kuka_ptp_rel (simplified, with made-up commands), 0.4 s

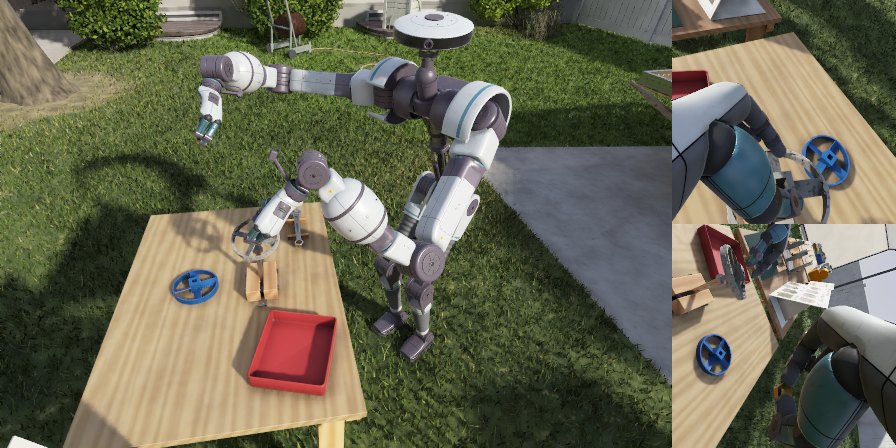R joints 102 66 -62 103 93 -56 -49, 779 -327 1242, 57 -9 -82, 28 96 9, 5, tips 24 39 133, 28 72 136, 9 56 78. L joints 66 14 -23 106 29 -101 92, 797 24 1118, 16 -71 -69, -75 -54 38, 27, tips 21 -25 153, 22 -91 155, 9 -54 93. Torso joints 491. Base. Camera 1174 859 1786, -51 -63 -59, -78 62 1

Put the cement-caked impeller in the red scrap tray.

R: GRIP(0.0)
L: PTP_REL {A1 -0.48, A2 0.07, A3 -0.19, A4 0.30, A5 -0.39, A6 0.33, A7 0.08}
L: GRIP(27.4)
